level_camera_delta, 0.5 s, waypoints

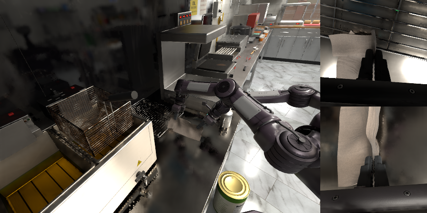R 206 686 763, -59 80 12, 48 23 85, 3. L 63 666 850, -20 98 1, 49 10 87, 3. Camera 720, -4 55 83, 100 7 0

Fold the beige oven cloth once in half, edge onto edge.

R493444464488497508502 L491450459481497510497
